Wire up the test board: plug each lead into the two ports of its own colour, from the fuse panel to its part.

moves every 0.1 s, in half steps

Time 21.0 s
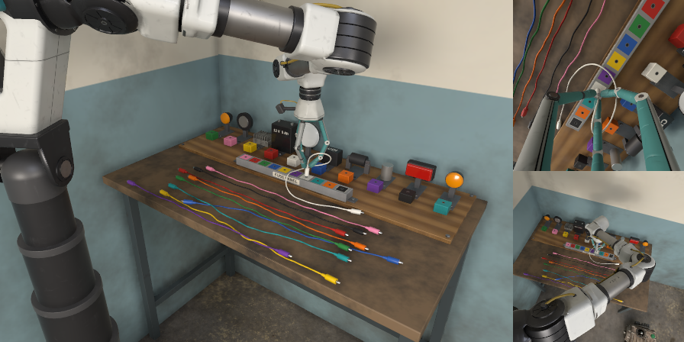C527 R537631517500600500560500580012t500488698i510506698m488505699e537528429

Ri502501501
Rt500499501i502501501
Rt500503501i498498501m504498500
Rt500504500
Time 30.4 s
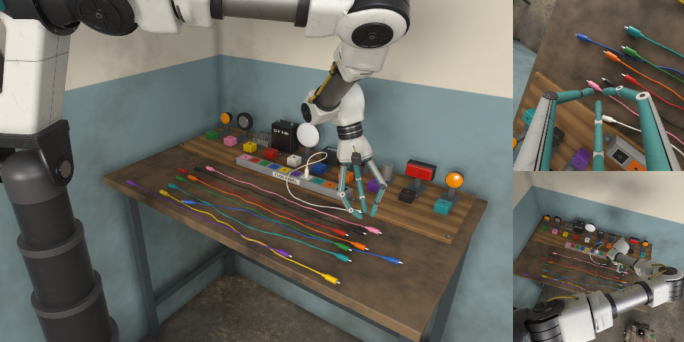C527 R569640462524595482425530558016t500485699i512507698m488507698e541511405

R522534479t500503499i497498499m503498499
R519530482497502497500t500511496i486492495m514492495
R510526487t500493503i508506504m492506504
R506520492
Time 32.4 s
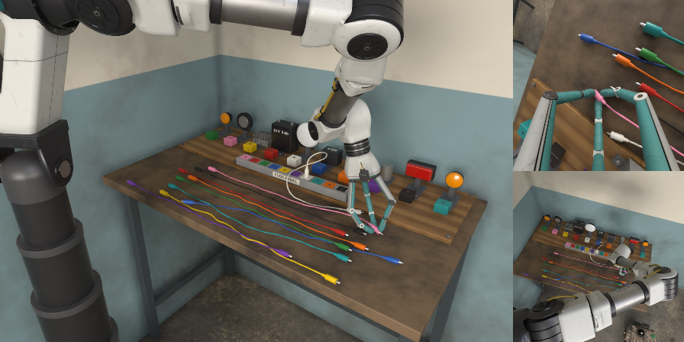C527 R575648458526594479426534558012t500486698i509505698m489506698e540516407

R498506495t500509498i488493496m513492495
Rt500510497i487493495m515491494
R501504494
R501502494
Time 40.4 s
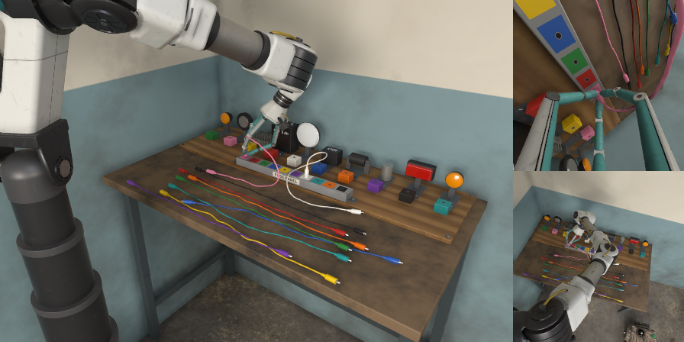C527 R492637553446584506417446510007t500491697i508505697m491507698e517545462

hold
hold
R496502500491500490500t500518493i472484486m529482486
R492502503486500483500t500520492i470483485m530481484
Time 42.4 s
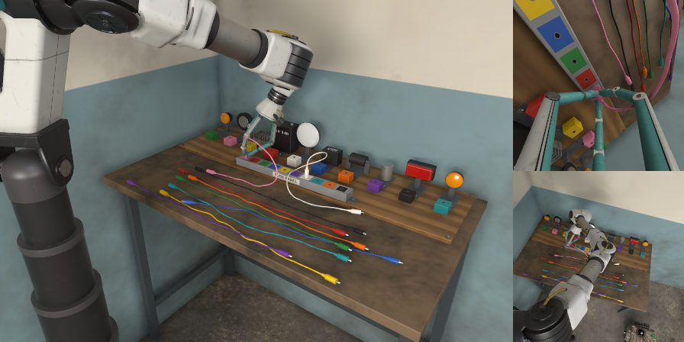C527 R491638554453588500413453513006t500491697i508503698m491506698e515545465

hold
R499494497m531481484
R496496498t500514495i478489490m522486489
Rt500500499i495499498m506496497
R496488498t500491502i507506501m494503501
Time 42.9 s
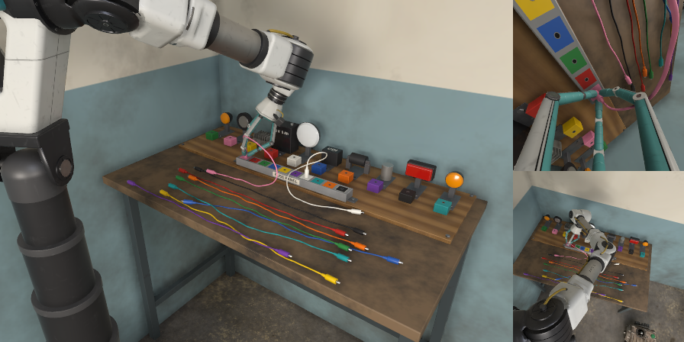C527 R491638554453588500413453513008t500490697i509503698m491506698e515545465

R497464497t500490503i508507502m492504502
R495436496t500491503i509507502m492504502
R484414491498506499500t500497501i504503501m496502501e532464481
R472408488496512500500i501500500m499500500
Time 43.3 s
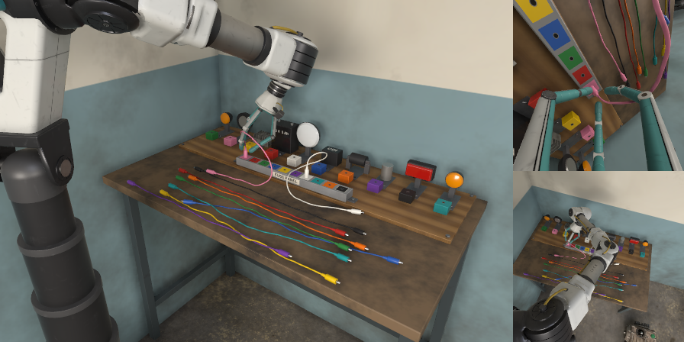C527 R491630554453588501413454514028t500479700i518510700m482510700e518542463

R467420486492526499500m501500500
R463440484489536500500t500501500i499499500
R461458483487544499500i499500500
R460468483487548499500
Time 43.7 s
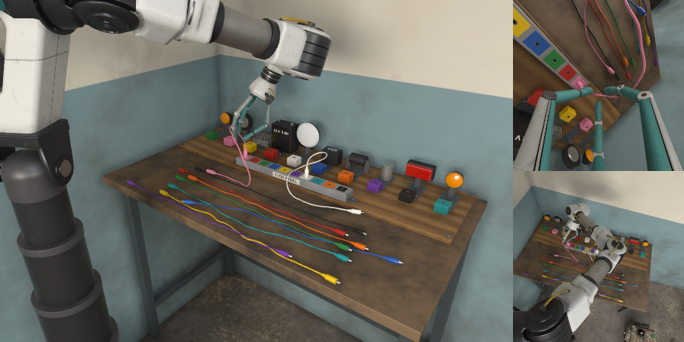C527 R486620552454589504416455530026t500480700i517509700m483510700e523537458

R458474482487550499500
R453480482487550499500
R451484481485550500500
R450490480485550500500
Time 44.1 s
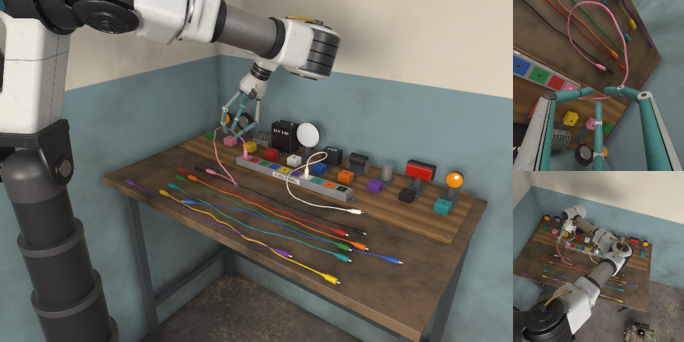C527 R479617550457590510427459555026t500481700i517510700m483510700e526536453

R448494480486550498500
R446498479487550499500
R448502480487550499500e506500487
R448508480487550499500
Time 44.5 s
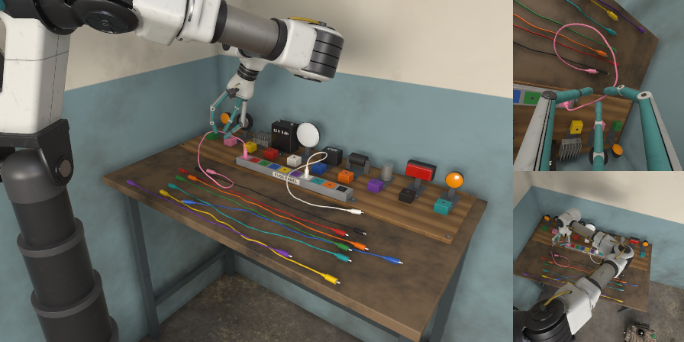C527 R473616548461591513442464573026t500481700i517509700m483510700e528537450

R449514482486550498500
R451516483486550498500
R454520485486550498500
R459524484487550499500
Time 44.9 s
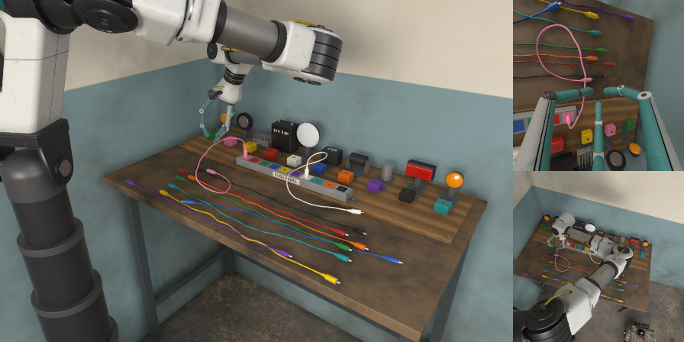C527 R465619545466593517467472590026t500481700i517510700m483510700e527538450

R464528487487550499500
R466532488487550499500
R472536490486550498500
R475540492486550498500
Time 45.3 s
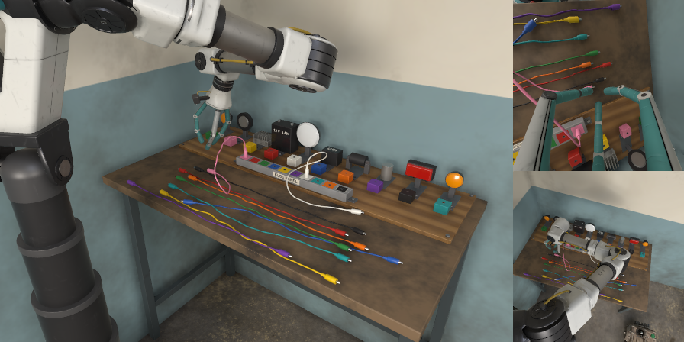C527 R460625543472594518492479597026t500481700i517510700m483510700e525543451

R480546491487546499500
R483550493490540498500
R489552495494526499500
R493552497
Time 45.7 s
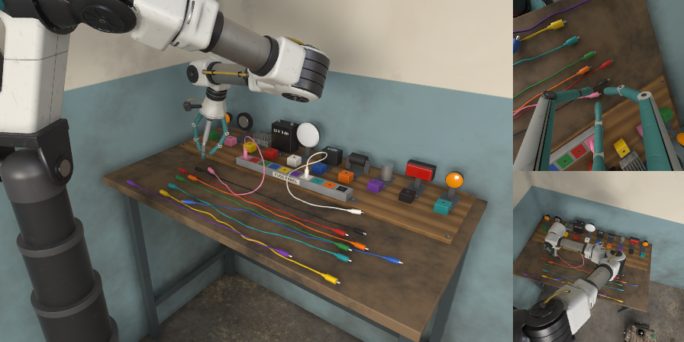C527 R458633542476596518514485598026t500481700i517510700m483510700e522548452

R496538498
hold
hold
hold
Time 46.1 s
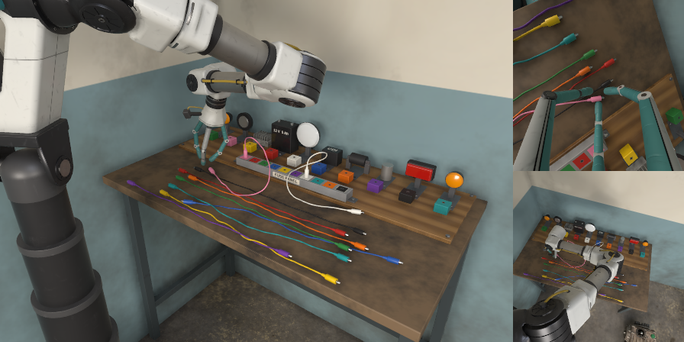C527 R458638542477596518516486598026t500481700i517510700m483510700e520550452

hold
hold
hold
hold
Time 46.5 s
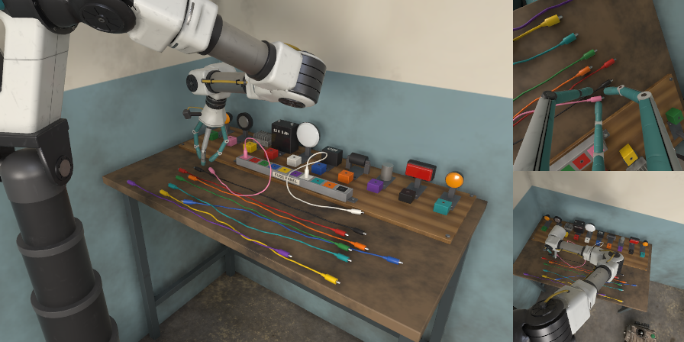C527 R458638542477596518516486598026t500481700i517510700m483510700e520550452

hold
R487508510502500501500t500502500i499499500m502499500
R476518520504500502500t500505498i496497498m505497498e487510516
R467530525505500504500t500517494i480488492m520488492
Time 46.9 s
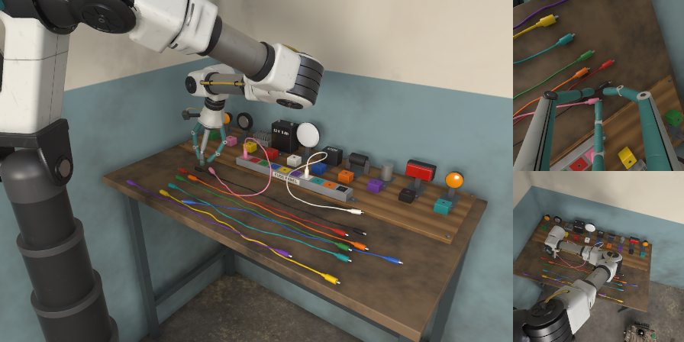C527 R456639544476595519516485598018t500485699i514507698m487508699e519551453

R469534526t500503499i497499499m503498499
R474532519t500511497i487493496m514492495
R482528512t500493503i508505504m492505504
R487522505502500501500
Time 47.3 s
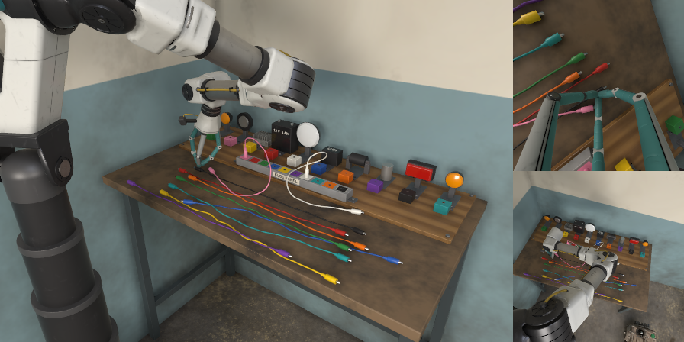C527 R453644547475595520516484597001t500492697i506503697m495503697e516554456

R493518501
R496516500
R498514499
R495512502
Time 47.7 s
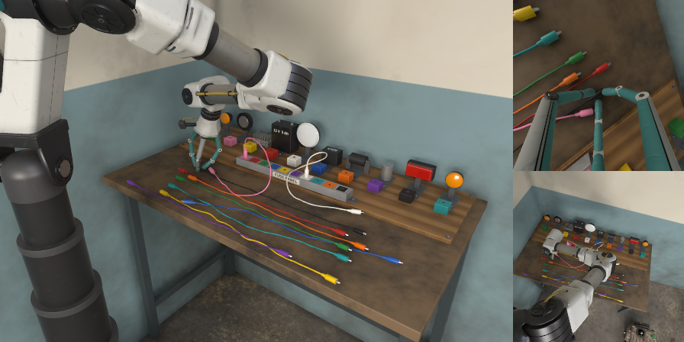C527 R452647548474594520516484597017t500485699i513507699m487508700e514556456

R492506503
R489506504
R489506504
Ri499500501
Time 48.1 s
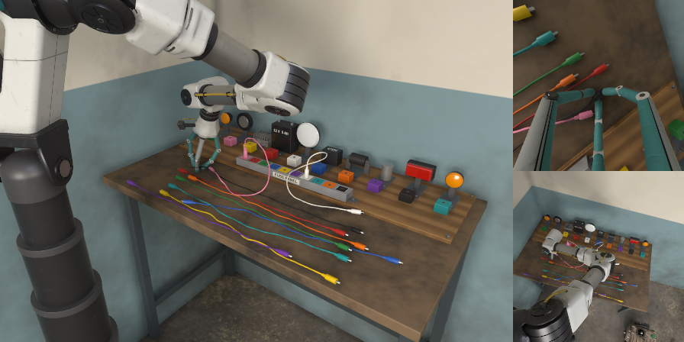C527 R451648549474594521516483597017t500485699i514507699m487507700e513556457

hold
hold
Ri500501501
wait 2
R499502497503500503500t500504501m505497500
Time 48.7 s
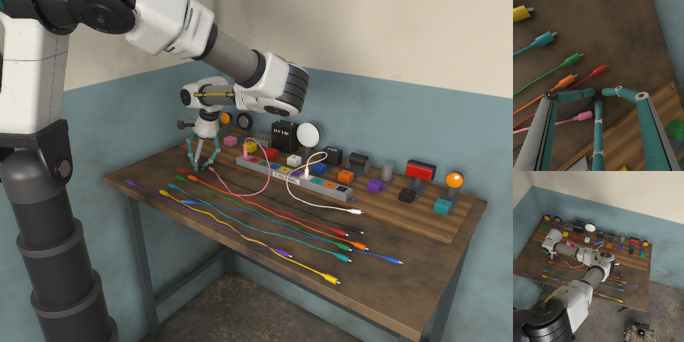C527 R450648549474594521516483597017t500485699i513507699m487508700e513556457

R500504496504500506500t500504500i500501500
R502504496504500506500t500505500
R502504496503500503500t500504498i493496498m506497497
Rt500507497i488492496m509493495
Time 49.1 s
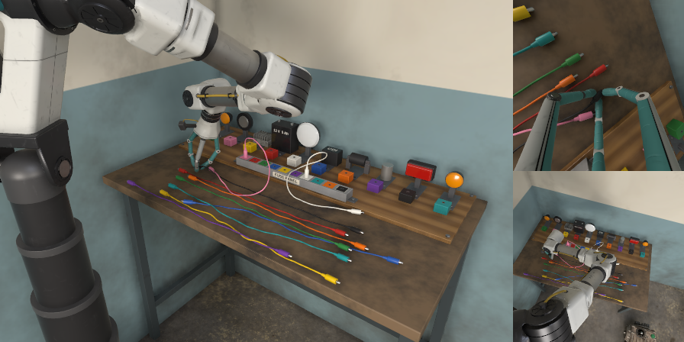C527 R450648549471593522517482597013t500488700i513508699m490507700e514557455

R499500497t500508497i487491496m511493495
R500484496t500509497i486492495m511493495
R502466494t500510497i486492495m512492495
R505444493t500511496i485491494m514491494
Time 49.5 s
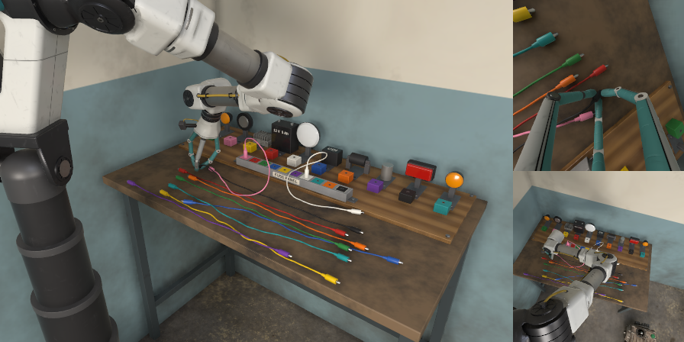C527 R451647549471593523517482597010t500488699i510506699m491505699e515556454

R505432493t500508497i490493496m511494495
R502444494i491493496
hold
Rm510494496
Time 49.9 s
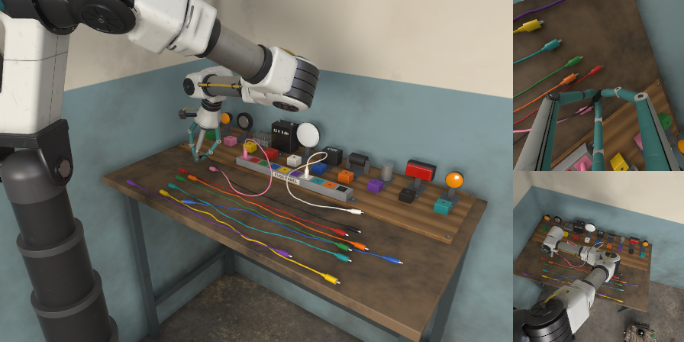C527 R452638548471593523517481597010t500488699i510506699m491505699e518553454

hold
hold
hold
hold
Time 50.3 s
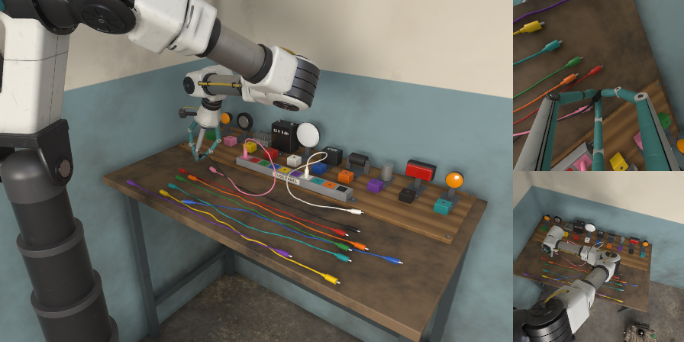C527 R452638548471593523517482597010t500488699i510506698m491505699e518553454

hold
hold
R498494499t500513495i485489493m516491493
R498490499t500516494i481486491m520489491
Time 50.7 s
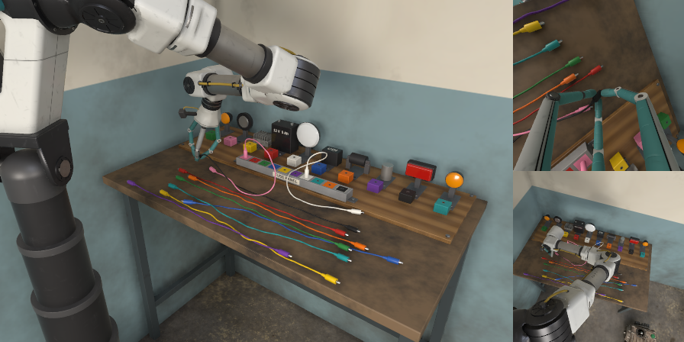C527 R452638548471593523517482597010t500489699i510506698m491505699e518553454

R498488499t500516494i480486491m521488491
R499488497m520488490
R497488497i480486490
R496490498
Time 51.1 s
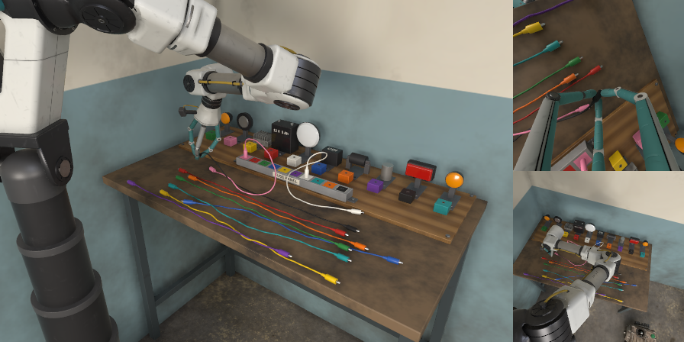C527 R452637548471593523517482597009t500489698i510506699m492505699e518552454

R496492498
hold
hold
hold
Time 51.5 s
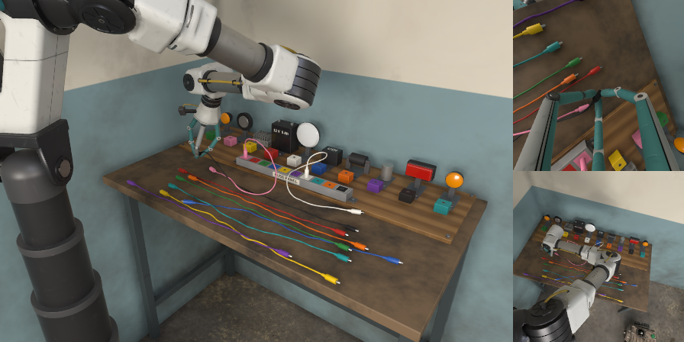C527 R452636548471593523517482597009t500489698i510506699m492505698e518552454

hold
R510474491498502499500
R527452483493504495500
R554436471488508488500e532452492
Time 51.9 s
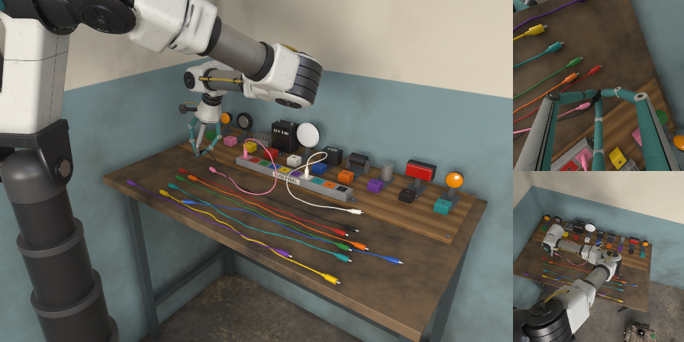C527 R453633547472593522518482597009t500489698i510506699m492505698e519550453

R577434457479512482500
R597442446476514479500
R609448440475514478500i480485490m519488491
R616456437476512479500
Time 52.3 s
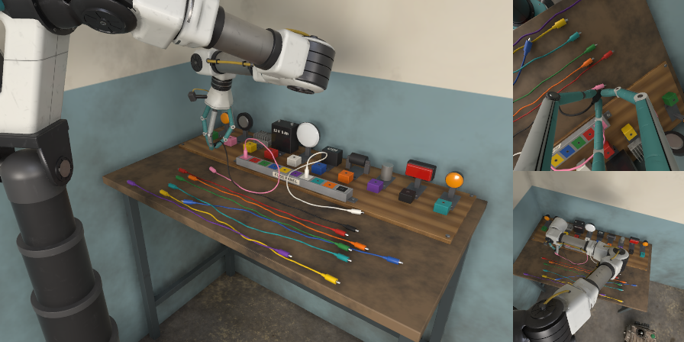C527 R468624540483598513523491597009t500489698i510506699m492505698e525542451

R619464436477512482500
R621468437477512482500
R621474437479512482500
R621476437479512482500
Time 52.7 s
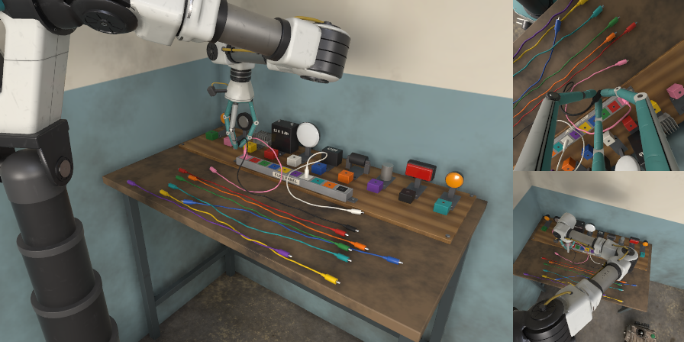C527 R487620529493600503529500596009t500489698i510506699m492505698e530535444

R623480438479512482500e525460463
R623482438479512482500
R624484440479512482500
R624488440478512480500
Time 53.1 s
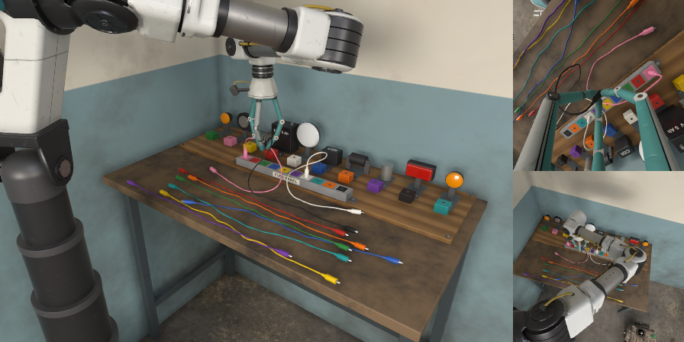C527 R508617519502600492535507593009t500489698i510506699m492505698e534529438

R626490441478512480500
R625492443476512479500
R627494444476514479500
R625498447474516476500
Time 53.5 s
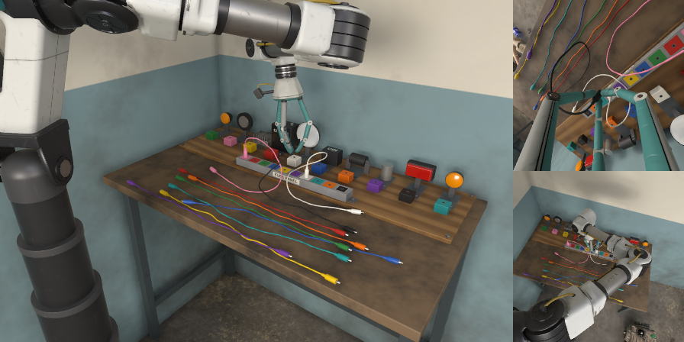C527 R529616510511597480543514589009t500489698i510506699m492505698e536527435

R626504450472516475500t500517494i478483489m520487491
R619508456469518471500t500519492i475481486m523485488e488512534
R612514463467518471500t500522491i472480484m526483486
R592518474466520468500t500523490i471479483m528483485
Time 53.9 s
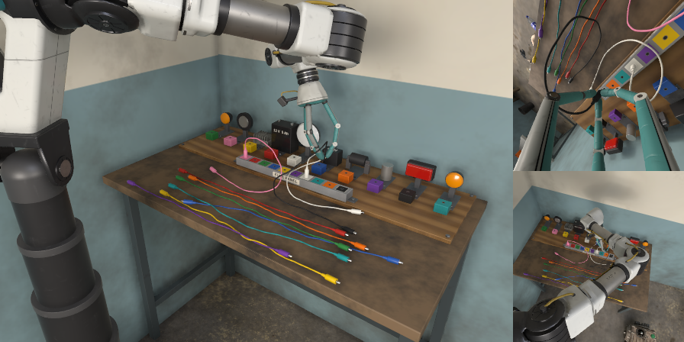C527 R549617501521590463553521582008t500489698i510506698m492505698e534528439

R573522483466518468500
R551528492475514476500m527483486
R535532495485508485500
R521524496t500519493i475481486m523485489
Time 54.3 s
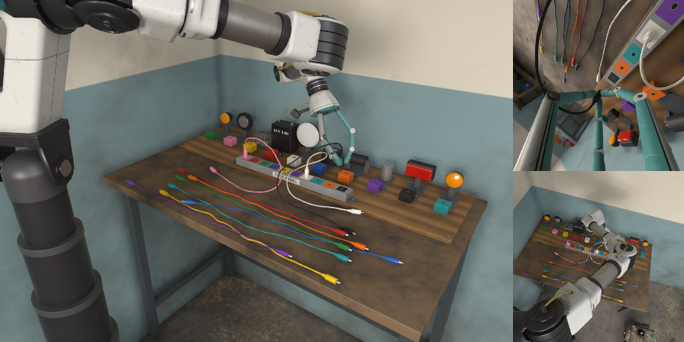C527 R560621499529580448563525573008t500490698i510506698m492505698e529534449

Rt500514495i480484489m518488492
hold
hold
Rm518488492
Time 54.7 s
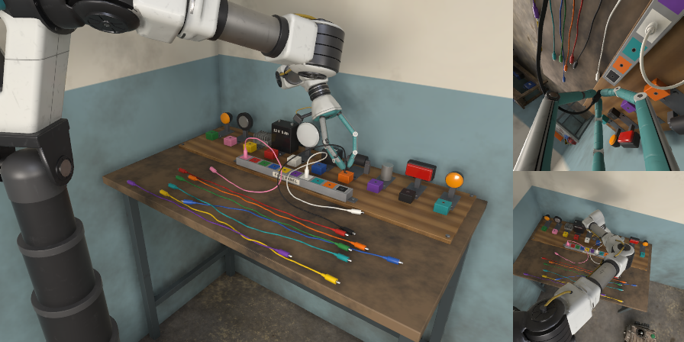C527 R562623499530579447564525573008t500489698i510505698m492505698e528535450

hold
hold
hold
hold
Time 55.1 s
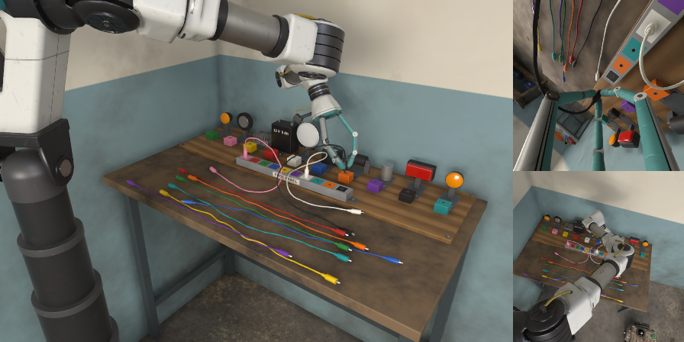C527 R561623499530579447564525573008t500489698i510505698m492505698e528535450

R488514502503500499500
R482532507
R479546508505498498500
R482548507505498498500
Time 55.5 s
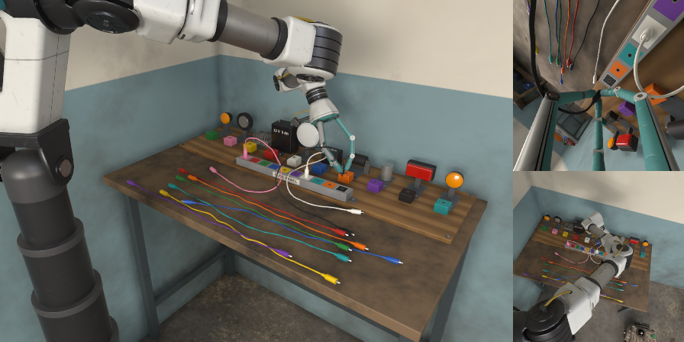C527 R560627500530580448564524573008t500489698i510505698m492505698e527537451

R490544502505498498500t500516494i479489490m520488490
R494536498
R502526494
R506518492
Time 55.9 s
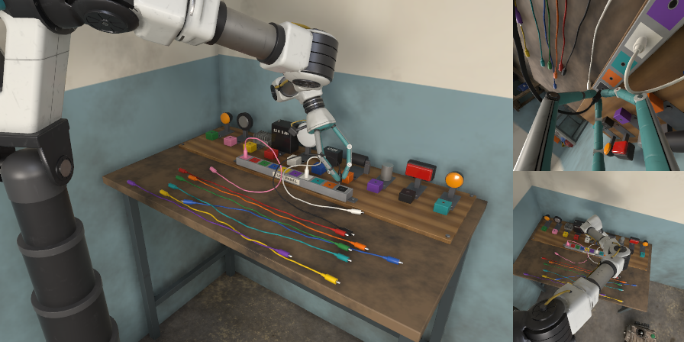C527 R559634500531581450563522574008t500489698i509507698m492505698e526540451

R508512491
R508510491
R504508495
R500506500
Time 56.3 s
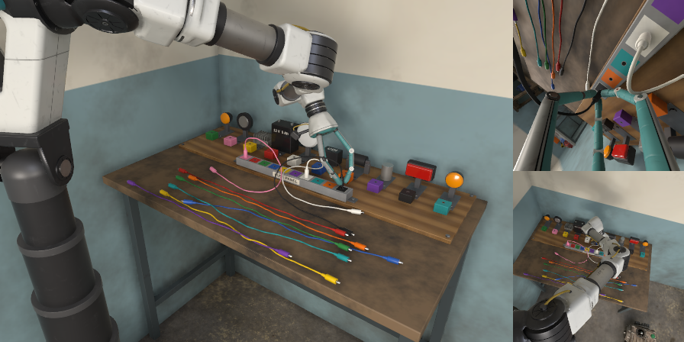C527 R561636499531581450563522574008t500489698i509507698m492505698e525541451

R494504499
R492502494
R496504494t500519493i478486489m524487488
R502504494t500521492i475483487m528485486
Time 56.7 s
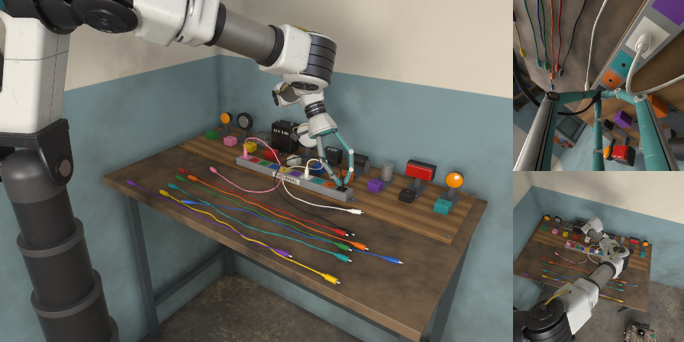C527 R560637499531581450563522574008t500489698i508507698m490504698e525541451

R503506499t500523490i473481485m531484484
R498506504
R494506499
R493504495t500523491
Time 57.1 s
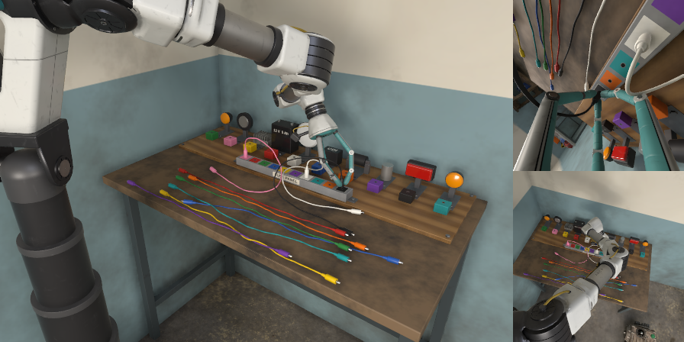C527 R560638499531581450563522574007t500490697i507506698m491504698e525542452

R496506494
R500506496
hold
R499506497
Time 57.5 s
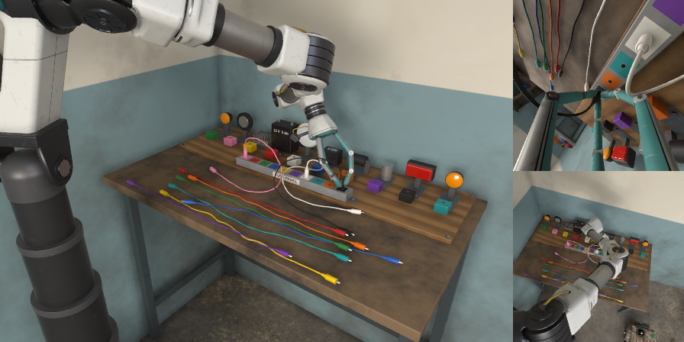C527 R560638499531581450563522574007t500490697i507507698m490503698e525542452

hold
hold
R501504498502500505500t500520493i477483488m528486487e502492501
R503500497506500511500t500518493i479485489m526487488e510486498
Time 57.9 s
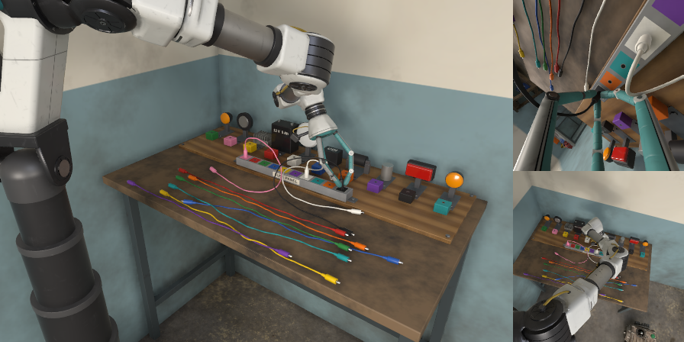C527 R560638499531581450563522574007t500489697i506507698m490503698e525542452

R506498496506500516500t500517494i481486490m524489489
R506496496507500518500t500517494i482487491m523490490
R504502495t500516495i483487492
R502506496m522490491
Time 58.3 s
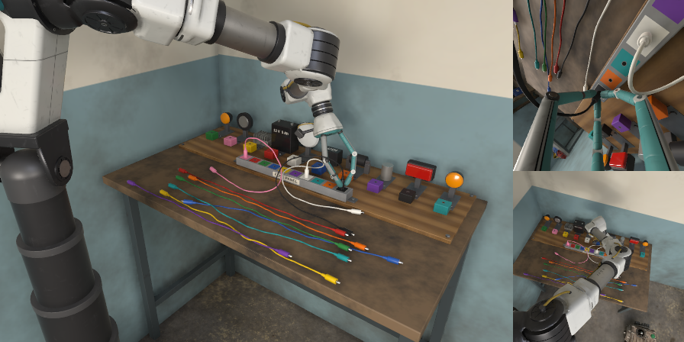C527 R561638499524585453561525575008t500489698i507507698m490503698e527539450

R500508496t500515495i484488492m521490491
R498508495501500503500
Rm521491491
hold
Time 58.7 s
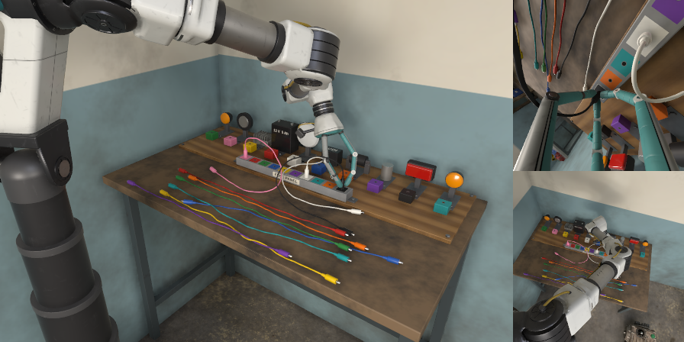C527 R561638499523585453561525575008t500489698i506506697m490503698e527539450

Rt500515495i485489493
Rm521492492
R497506497i486489493m520492492
R496502498t500510497i491492496m515495495
R494496499t500501500i501498500m504501499
Rt500495502i508502502m496505501
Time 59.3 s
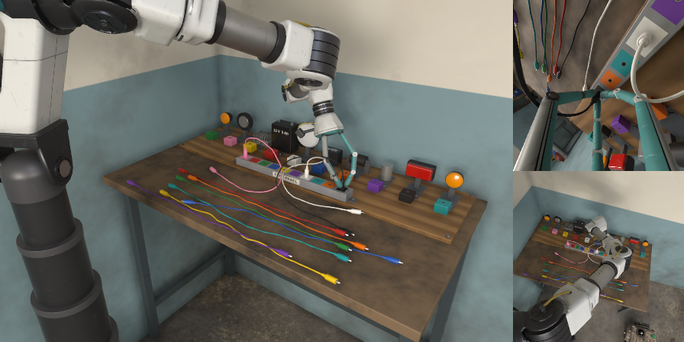C527 R561638499522585453561525575009t500488698i506507698m489503699e527539450

R496494498502500501500i508502502m496505501
R499490493511500505500t500496501i508502502m496505501
R500484489522500510500t500499500i504501501m499502500
R501480487531500513500i503501501m501500500
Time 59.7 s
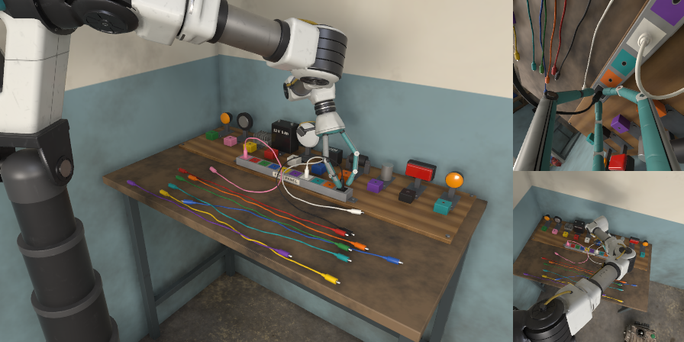C527 R561637499520589458560522577021t500483700i515508700m486509700e529537446

R503478488534500517500t500501500i501500500m501499500
R502476490536500518500t500505498i494497498m506496498
R502476490538500518500t500501500i498499500m501499500
R502474490538500518500
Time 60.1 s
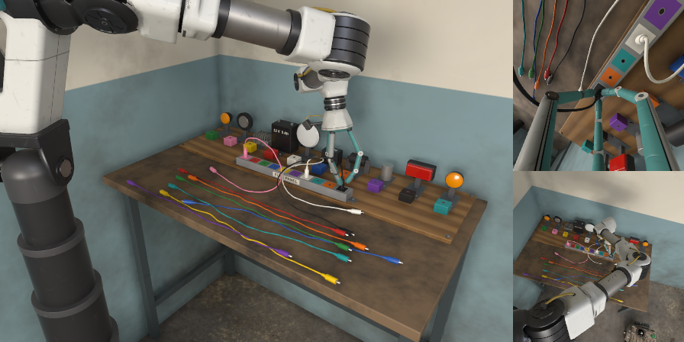C527 R561635499511597477558513580015t500486699i512507699m489507699e535530433

R501474487538500518500
R500472489538500518500
R500474489534500517500
R501478492525500513500
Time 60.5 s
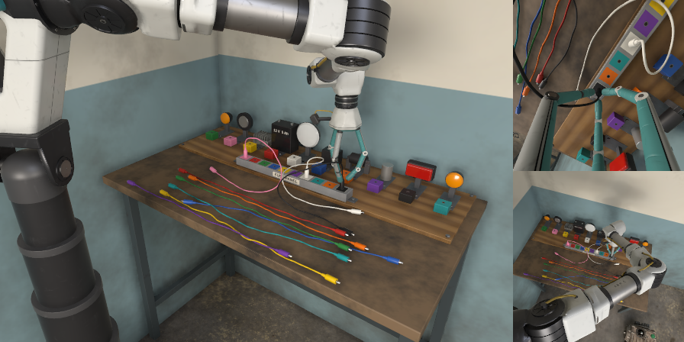C527 R561632499502600496558502582017t500485700i513507700m488507699e539522420

hold
hold
hold
hold
hold
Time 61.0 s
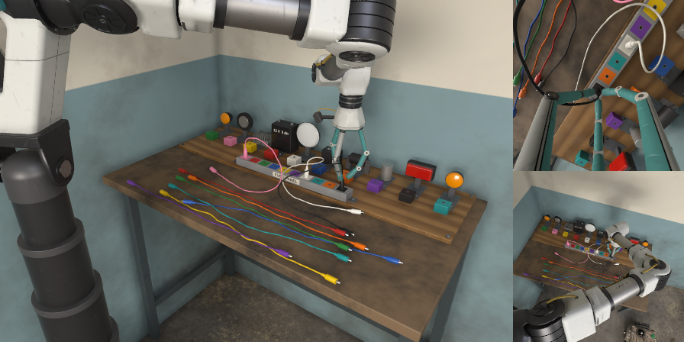C527 R561631499500600500558500582017t500485700i513507700m488507699e540519417

R498498499t500505500i495497500m504498500
hold
R497498501t500505500i495497500m504497500
Rt500505500i495497500m504497500
